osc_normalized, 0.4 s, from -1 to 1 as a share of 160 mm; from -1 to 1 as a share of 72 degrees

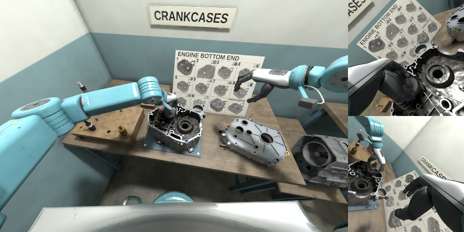R 473 -277 303, 23 18 -96, 74 60 29, 48, tips 15 15 125, 21 78 125, 4 78 126. L 506 8 161, -5 1 -100, -88 47 4, 39, tips 15 -22 124, 24 -76 125, 6 -76 125. Base. Camera 140 -2 604, 61 -1 -79, -2 -100 0

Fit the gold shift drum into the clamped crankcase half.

[0.000, 0.000, 0.000, 0.000, 0.000, 0.000, 0.01, 0.000, 0.000, 0.000, 0.000, 0.000, 0.000, 0.000, 0.000, 0.000, 0.000, 0.002, 0.219, 0.000, 0.000, 0.000, 0.24, 0.000, 0.000, 0.000, 0.000, 0.032, -0.001, 0.000, 0.025, -0.002, 0.000, 0.000, 0.000]
